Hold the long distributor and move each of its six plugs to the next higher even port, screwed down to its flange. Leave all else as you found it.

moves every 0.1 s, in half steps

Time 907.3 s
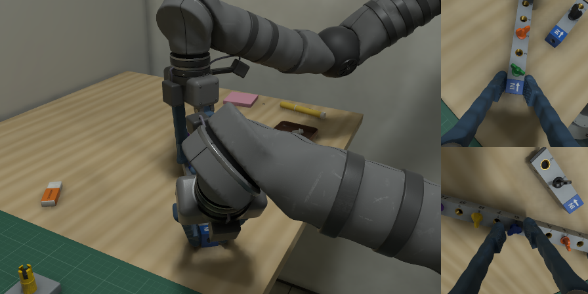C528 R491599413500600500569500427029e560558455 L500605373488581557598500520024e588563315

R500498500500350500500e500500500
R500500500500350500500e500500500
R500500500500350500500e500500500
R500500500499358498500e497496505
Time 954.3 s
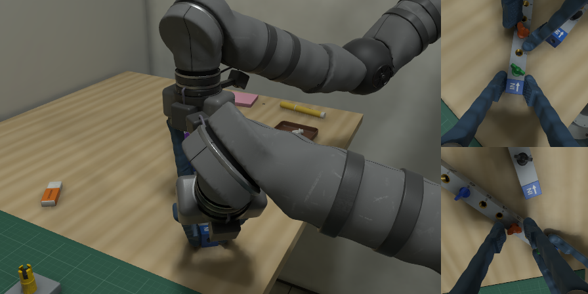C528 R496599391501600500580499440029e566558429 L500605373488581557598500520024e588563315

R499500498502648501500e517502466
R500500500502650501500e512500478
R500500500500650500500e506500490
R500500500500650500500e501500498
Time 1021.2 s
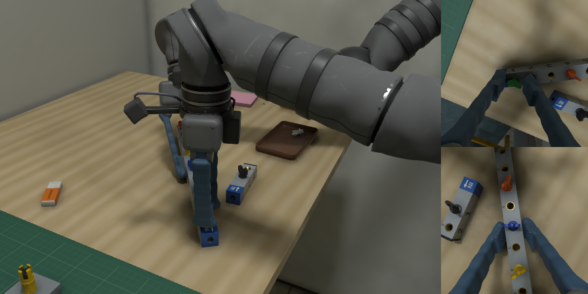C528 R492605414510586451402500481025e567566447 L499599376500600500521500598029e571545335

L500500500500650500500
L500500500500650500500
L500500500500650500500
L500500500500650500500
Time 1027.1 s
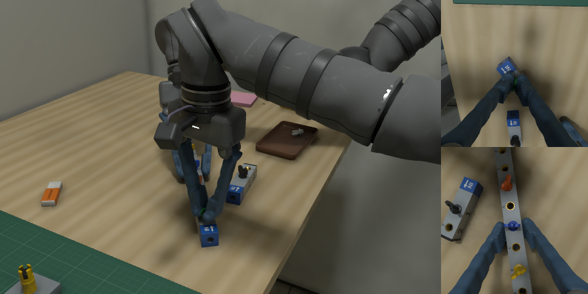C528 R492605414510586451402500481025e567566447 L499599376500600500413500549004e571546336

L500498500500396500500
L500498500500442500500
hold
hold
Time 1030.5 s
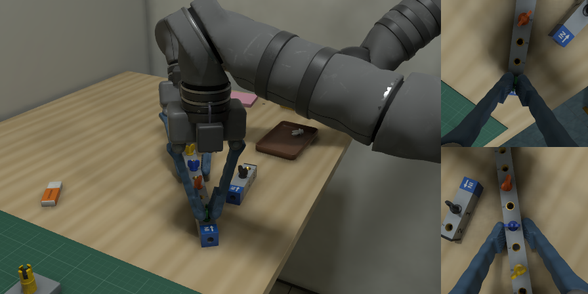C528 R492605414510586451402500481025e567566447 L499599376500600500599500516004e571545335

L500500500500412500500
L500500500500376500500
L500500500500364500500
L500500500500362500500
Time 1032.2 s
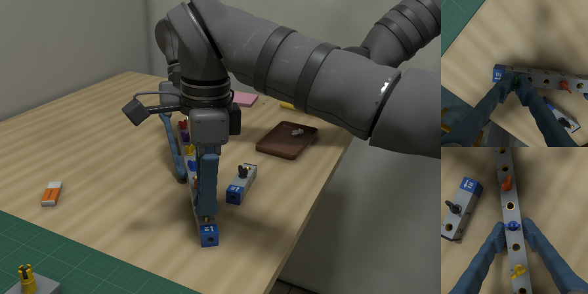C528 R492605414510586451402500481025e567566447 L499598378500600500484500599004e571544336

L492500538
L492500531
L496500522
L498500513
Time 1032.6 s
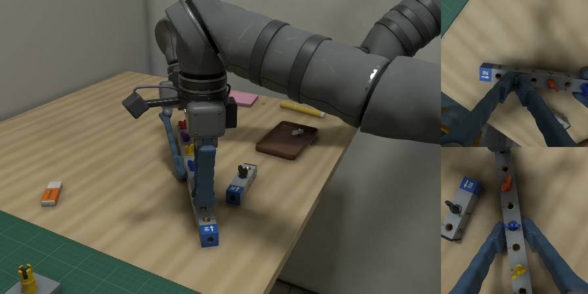C528 R492605414510586451402500481025e567566447 L498598383500600500484500599004e570542341

L500500506
hold
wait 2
L500502500
L500506500
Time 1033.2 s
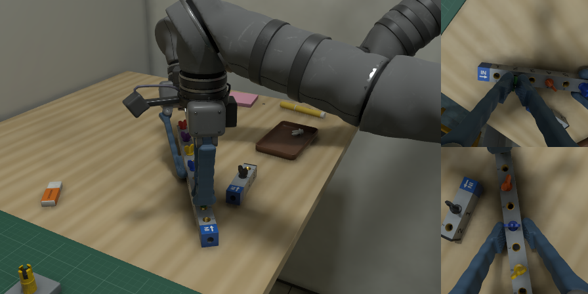C528 R492605414510586451402500481025e567566447 L498598384500600500484500599004e569542342

L500508500
L500510500
hold
hold
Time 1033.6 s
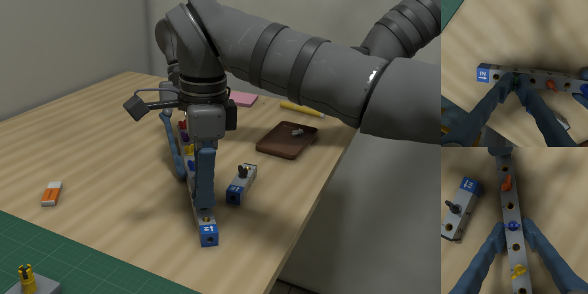C528 R492605414510586451402500481025e567566447 L498599384500600500484500599004e570543342

hold
L500504500500544500500
L500504500500588500500
L500504500500626500500
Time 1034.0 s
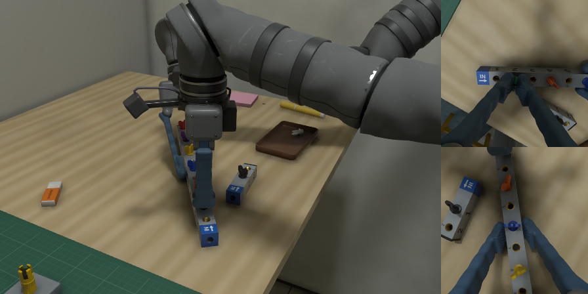C528 R492605414510586451402500481025e567566447 L498599384500600500502500600004e570543342

L500504500500640500500
L500504500500646500500
L500504500500646500500
L500504500500646500500
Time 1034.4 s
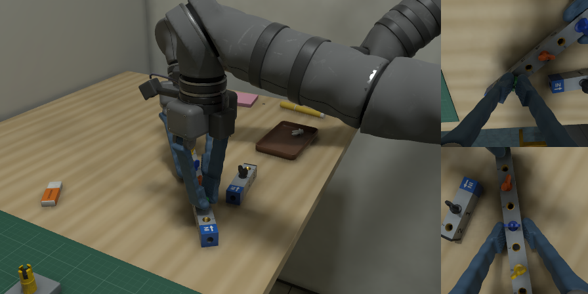C528 R492605414510586451402500481025e567566447 L498599384500600500572500569004e569542341

L500504500500646500500
L500504500500646500500
L500504500500646500500
L502504501500646500500
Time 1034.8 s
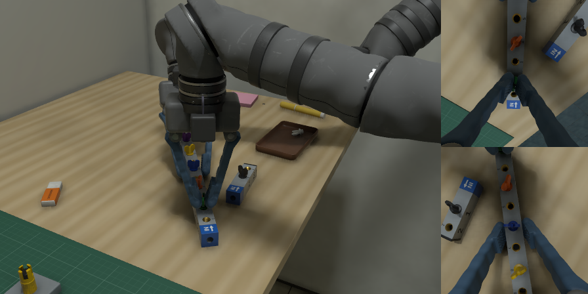C528 R492605414510586451402500481025e567566447 L498599384500600500600500496004e569542341

L502504501500646500500
L502504501500648500500
L500504500500648500500
L500504500500646500500
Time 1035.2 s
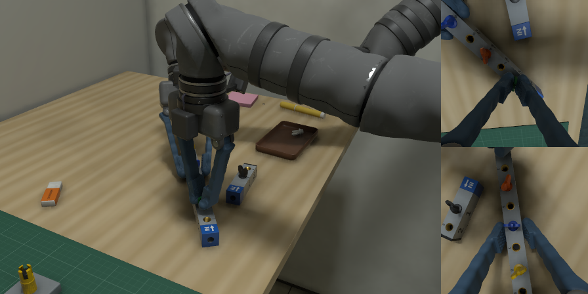C528 R492605414510586451402500481025e567566447 L498599384500600500566500424004e569541341

L500504500500646500500
L500504500500646500500
L500504500500646500500
L500504500500646500500
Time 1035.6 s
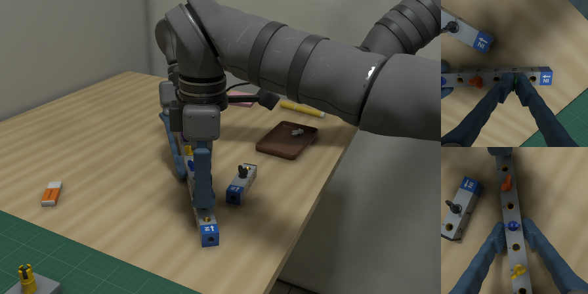C528 R492605414510586451402500481025e567566447 L498599384500600500491500400004e569541341

L500504500500646500500
L500504500500646500500
L500504500500640500523
L500504500500602500500
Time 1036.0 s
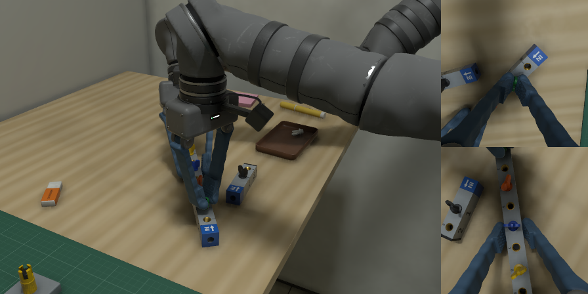C528 R492605414510586451402500481025e567566447 L498599384500600500422500438004e569541341

L499504498502558499500
hold
L499502498
hold
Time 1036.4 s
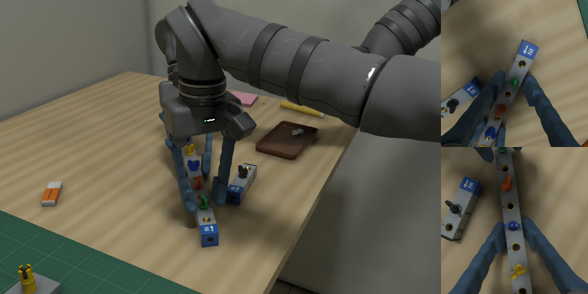C528 R492605414510586451402500481025e567566447 L498600384500600500409500459029e569541341

L500498500500492500500
L500500500500454500500
L500500500500408500500
L500500500500372500500
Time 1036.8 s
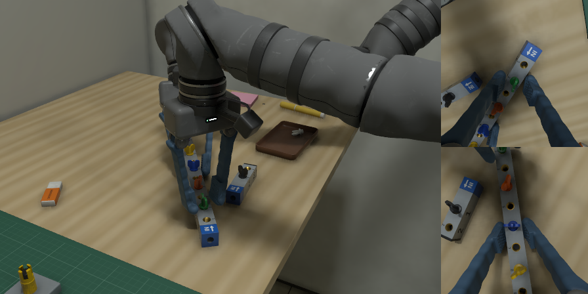C528 R492605414510586451402500481025e567566447 L498600384500600500418500442029e569541341

L500500500498356501500
L500498500498352501500
L500500500500350500500
L500500500500350500500
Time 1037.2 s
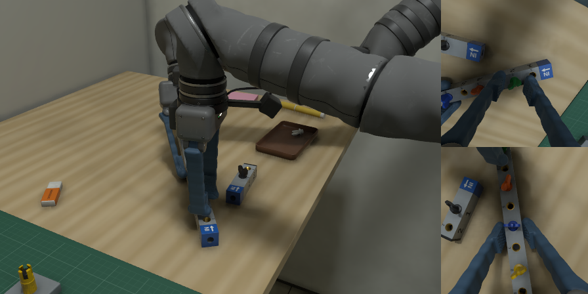C528 R492605414510586451402500481025e567566447 L498600384500600500486500401029e569542341

L500500500500350500500
L500500500500350500500
L500500500500350500500
L502500499500350500500
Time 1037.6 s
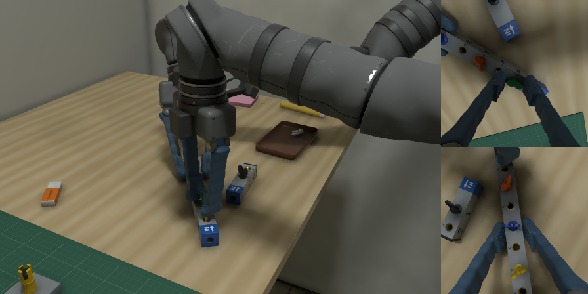C528 R492605414510586451402500481025e567566447 L498600384500600500564500423029e569542341

L500500500500350500500e498496499
L500500500500350500500
L500500500500350500500
L500498500500350500500
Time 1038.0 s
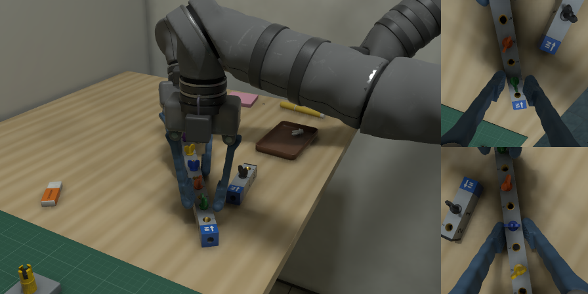C528 R492605414510586451402500481025e567566447 L498600384500600500600500496029e569542341

L500498500500350500500
L500498500500350500500
L500500500500350500500
L502500499502350499500
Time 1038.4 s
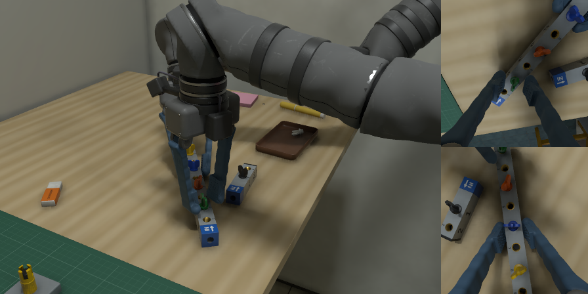C528 R492605414510586451402500481025e567566447 L498599384500600500570500572029e570542341

L500500500502350499500
L500500500500350500500
L500500500500350500500
L501500502500350500500
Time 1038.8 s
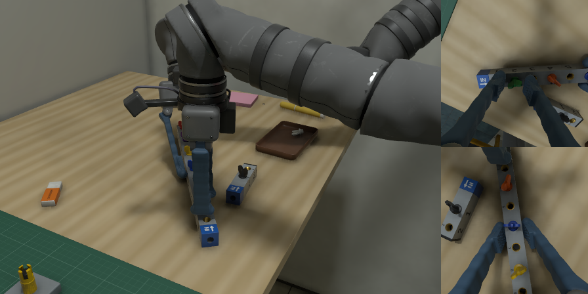C528 R492605414510586451402500481025e567566447 L498599384500600500493500600029e570543342

L501500502500350500500
L501500502500350500500
L500500500500350500500
L499500498500350500500
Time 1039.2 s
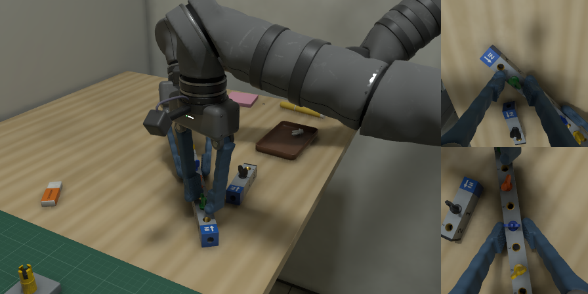C528 R492605414510586451402500481025e567566447 L498599384500600500421500562029e570544343

L499500498500358500500
L500500500500396500500
hold
L500500500500478500500
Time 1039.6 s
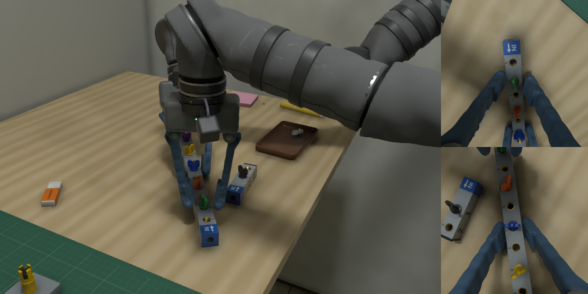C528 R492605414510586451402500481025e567566447 L498599384500600500400500502029e571544344

L500500500500494500471
hold
hold
hold
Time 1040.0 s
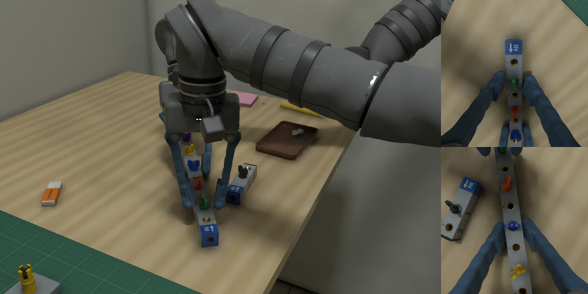C528 R492605414510586451402500481025e567566447 L498599384500600500400500500027e571544344

hold
hold
hold
hold
L500500500500546500500
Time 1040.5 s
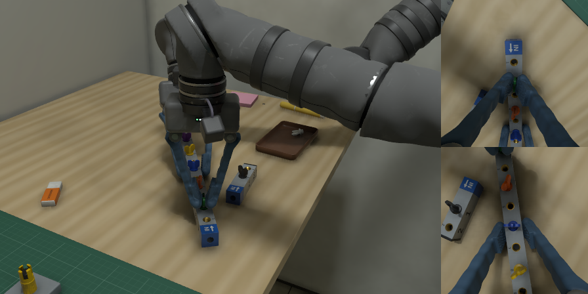C528 R492605414510586451402500481025e567566447 L498599384500600500400500500004e571544344

L500500500500594500500e497494490
L500500500500632500500
L500500500500646500500
L500500500500648500500
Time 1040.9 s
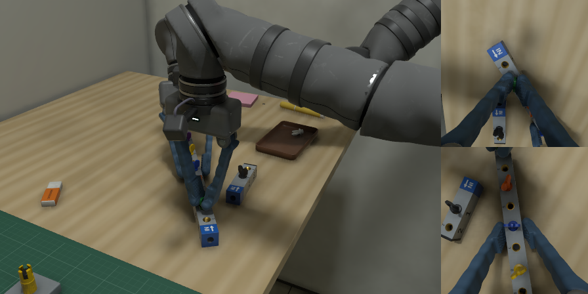C528 R492605414510586451402500481025e567566447 L498599384500600500417500555004e570544343

L500500500500650500500
L500500500500650500500
L500500500500650500500
L500500500500650500500
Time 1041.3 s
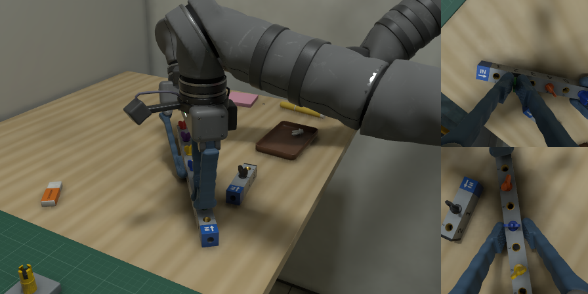C528 R492605414510586451402500481025e567566447 L498599384500600500485500599004e570543342

L500500500500650500500
L500500500500650500500
L500500500500650500500
L500500500500650500500
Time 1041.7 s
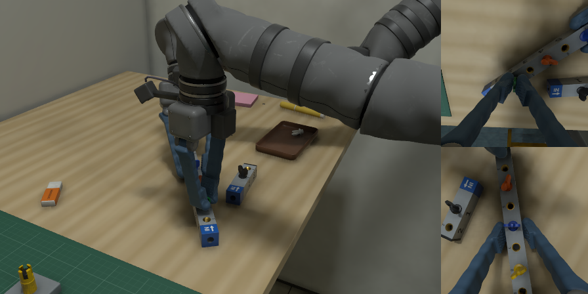C528 R492605414510586451402500481025e567566447 L498600384500600500564500577004e570543342

L500500500500650500500
L500500500500650500500
L500500500500650500500
L500500500500650500500
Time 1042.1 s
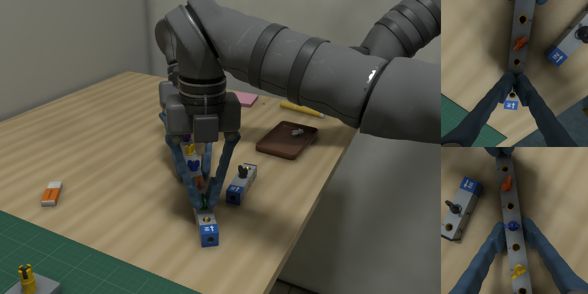C528 R492605414510586451402500481025e567566447 L498600384500600500600500505004e569542342

L500500500500650500500
L500500500500650500500
L500500500500650500500
L500500500500650500500
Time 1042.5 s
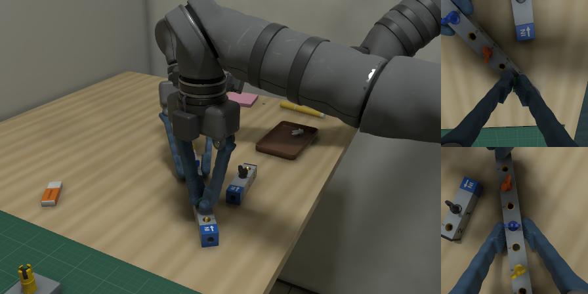C528 R492605414510586451402500481025e567566447 L498600384500600500570500429004e569542341

L500500500500650500500
L500500500500650500500
L500500500500650500500
L500500500500650500500
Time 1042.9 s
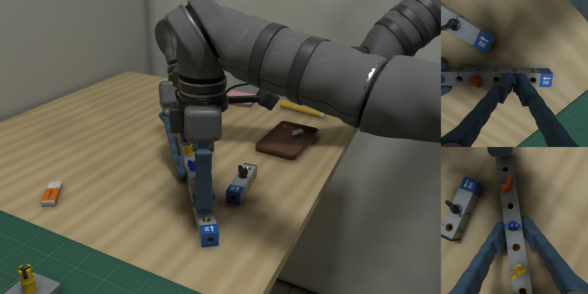C528 R492605414510586451402500481025e567566447 L498600384500600500494500400004e569542341

L500500500500650500500
L500500500500650500500
L500500500500644500523
L500500500500604500500
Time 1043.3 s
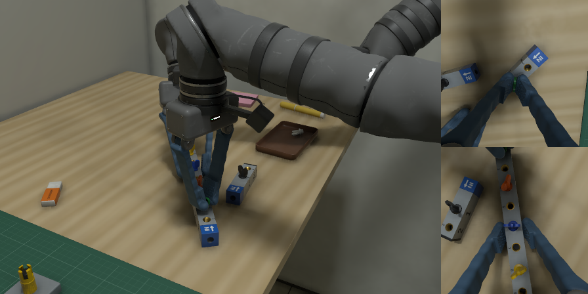C528 R492605414510586451402500481025e567566447 L498600384500600500422500437004e569542341

L500500500500560500500
hold
hold
hold
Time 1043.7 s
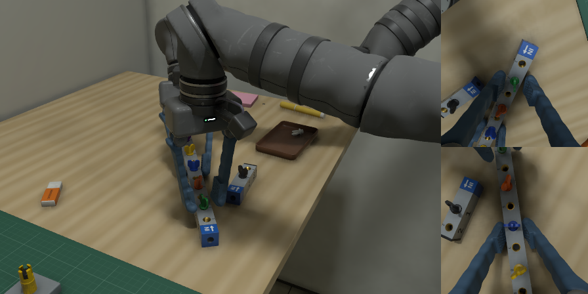C528 R492605414510586451402500481025e567566447 L498600384500600500409500459029e569541341

L500500500500492500500
L500500500500452500500
L500500500500408500500
L500500500500372500500
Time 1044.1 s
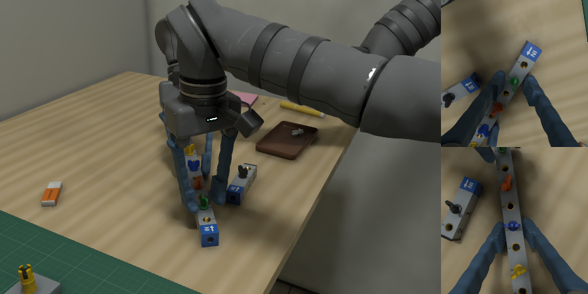C528 R492605414510586451402500481025e567566447 L498600384500600500419500442029e569542341

L500500500500356500500
L500500500500352500500
L500500500500350500500
L500500500500350500500e499498496
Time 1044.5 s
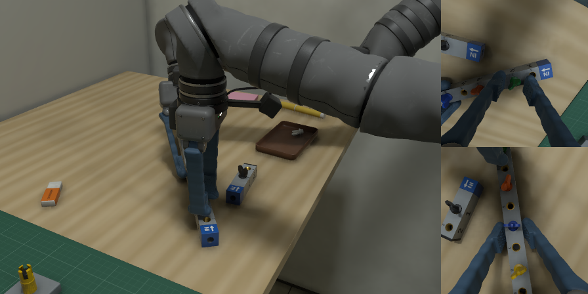C528 R492605414510586451402500481025e567566447 L498600384500600500486500401029e569542341

L500500500500350500500
L500500500500350500500
L500500500500350500500
L500500500500350500500
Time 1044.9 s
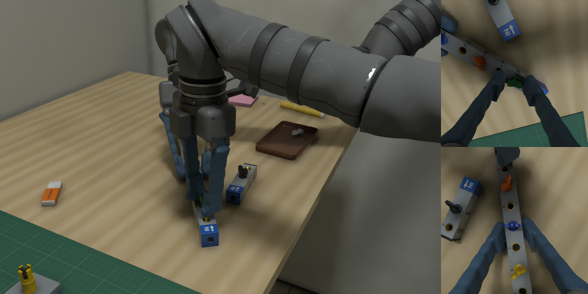C528 R492605414510586451402500481025e567566447 L498600384500600500564500423029e569542341

L500500500500350500500
L500500500500350500500
L500500500500350500500
L500500500500350500500
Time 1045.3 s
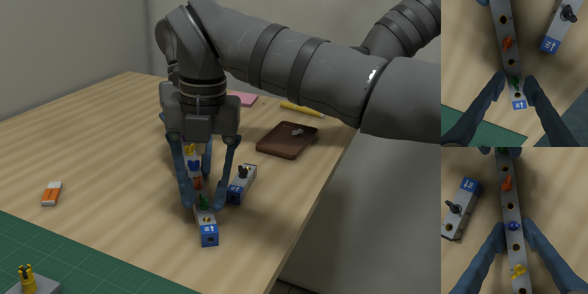C528 R492605414510586451402500481025e567566447 L498600384500600500600500496029e569542341

L500500500500350500500
L502500499500350500500
L502500499500350500500
L500500500500350500500
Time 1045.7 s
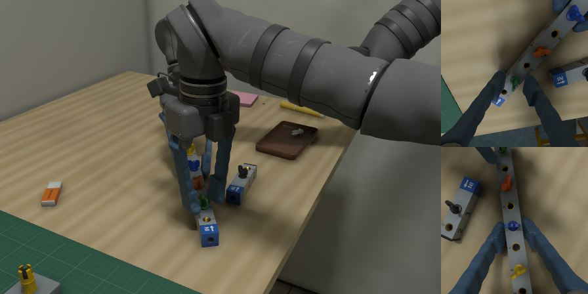C528 R492605414510586451402500481025e567566447 L498600384500600500570500572029e570543342

L500500500500350500500
L501500502500350500500
L501500502502350499500
L501500502502350499500
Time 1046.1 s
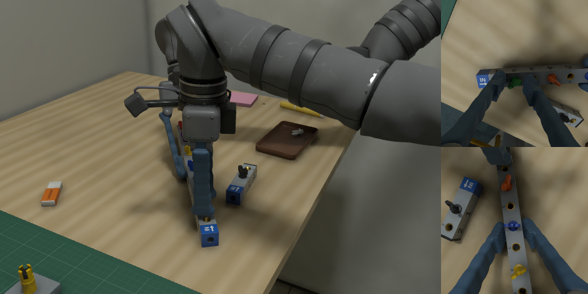C528 R492605414510586451402500481025e567566447 L498600384500600500494500600029e570543343

L500500500500350500500e500498500
L499500498500350500500
L499500498500350500500
L499500498500350500500
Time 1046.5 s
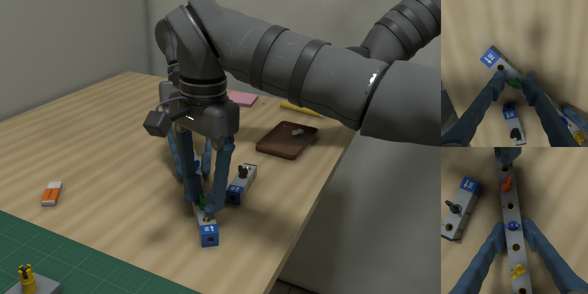C528 R492605414510586451402500481025e567566447 L498600384500600500422500562029e570544343

L500500500500356500500
L501498502500396500500
L500500500500440500500
hold
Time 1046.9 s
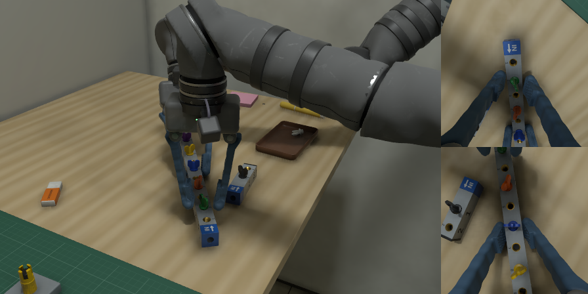C528 R492605414510586451402500481025e567566447 L498599384500600500400500502029e570544343

L500500500500494500471
hold
hold
hold
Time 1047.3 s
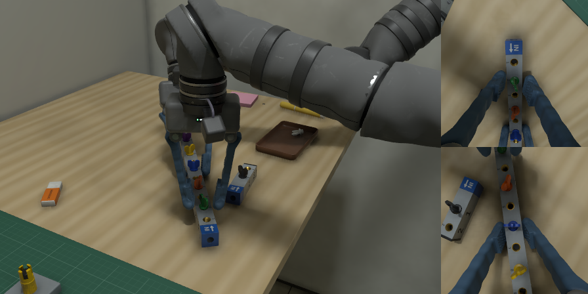C528 R492605414510586451402500481025e567566447 L498599384500600500400500499020e570544343

hold
hold
L500500500
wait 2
L500500500500546500500
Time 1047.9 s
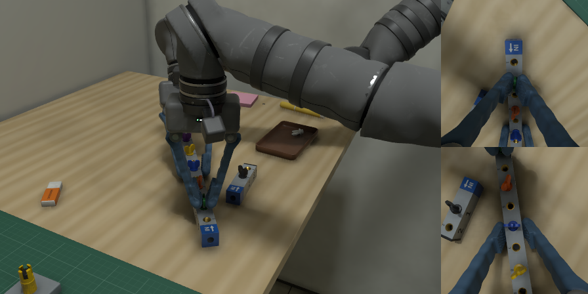C528 R492605414510586451402500481025e567566447 L498600384500600500400500499004e570544343

L500500500500594500500
L500500500500632500500
L500500500500646500500
L500500500500648500500
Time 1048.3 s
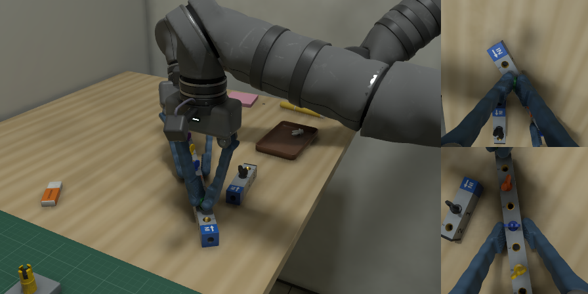C528 R492605414510586451402500481025e567566447 L498600384500600500417500555004e570544343

L500500500500650500500
L500500500500650500500
L500500500500650500500
L500500500500650500500
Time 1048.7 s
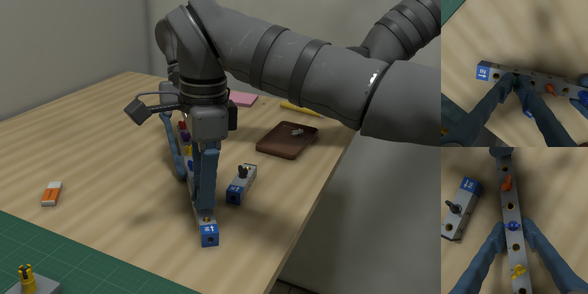C528 R492605414510586451402500481025e567566447 L498600384500600500485500599004e570543342

L500500500500650500500
L500500500500650500500
L500500500500650500500
L500500500500650500500
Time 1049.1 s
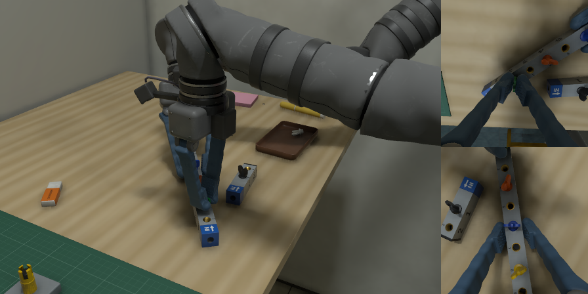C528 R492605414510586451402500481025e567566447 L498600384500600500563500577004e570543342

L500500500500650500500
L500500500500650500500
L500500500500650500500
L500500500500652500500
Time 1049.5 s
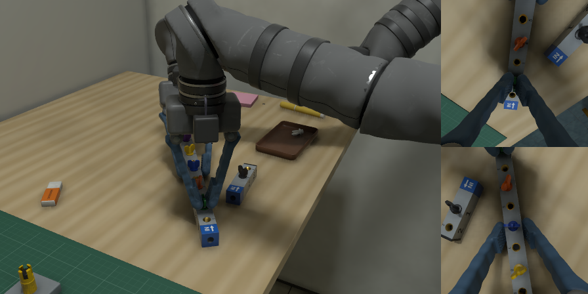C528 R492605414510586451402500481025e567566447 L498600384500600500600500505004e569542342

L500500500500652500500
L500500500500650500500
L500500500500650500500
L500500500500650500500
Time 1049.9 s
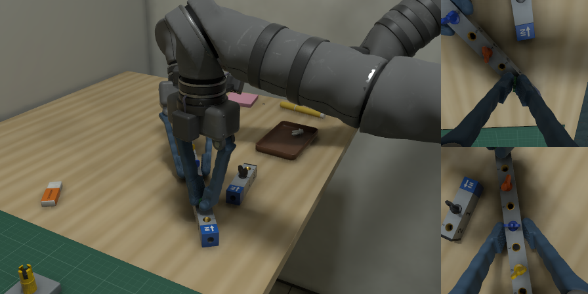C528 R492605414510586451402500481025e567566447 L498600384500600500570500429004e569542341

L500500500500650500500
L500500500500650500500
L500500500500650500500
L500500500500650500500
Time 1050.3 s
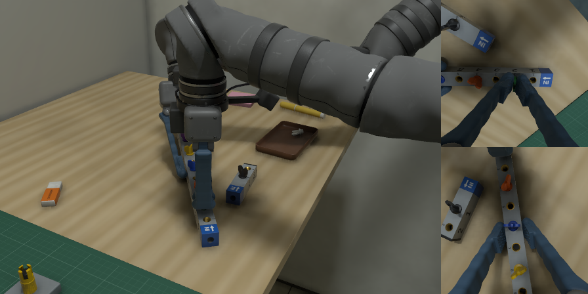C528 R492605414510586451402500481025e567566447 L498600384500600500494500400004e569542341

L500500500500650500500
L500500500500650500500
L500500500500642500523
L500500500500604500500
